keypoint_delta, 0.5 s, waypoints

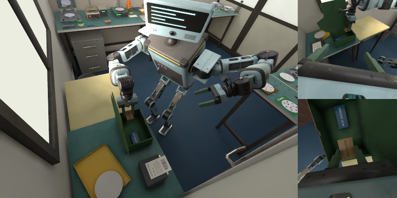R -61 713 493, 8 97 -23, -93 -1 -37, 42. L 314 542 491, -87 49 -2, 13 28 95, 110. Base. Camera 828, 7 75 65, 100 -9 0

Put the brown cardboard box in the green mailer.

R513564467495501499504500502 L500500501499500498501498498 B501500500
